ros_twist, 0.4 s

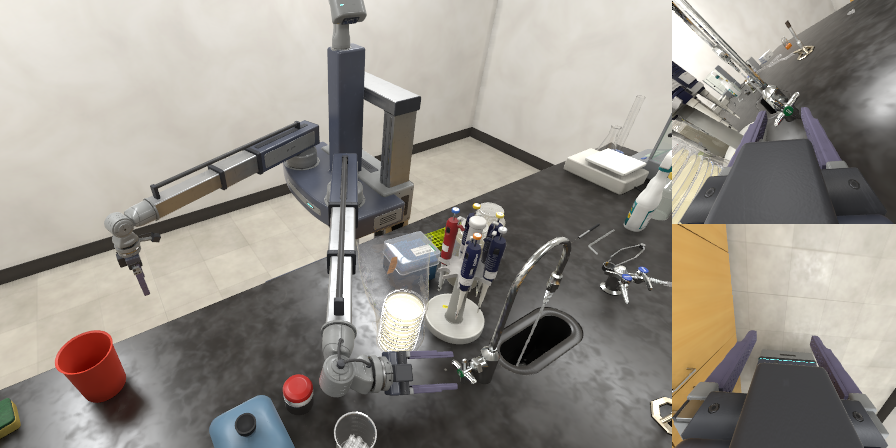R 767 78 781, 0 0 -100, 0 -100 0, 80. L 260 909 973, -91 36 -19, 40 73 -55, 50. Camera 702 1204 1716, -41 -69 -60, -86 52 -1

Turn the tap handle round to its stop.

right_twist: {linear: {x: 0.000, y: 0.000, z: 0.000}, angular: {x: 0.00, y: 0.00, z: 0.00}}
right_gripper: {position: 0.080}
left_twist: {linear: {x: -0.070, y: 0.031, z: -0.024}, angular: {x: -0.08, y: -0.09, z: 0.10}}
left_gripper: {position: 0.050}
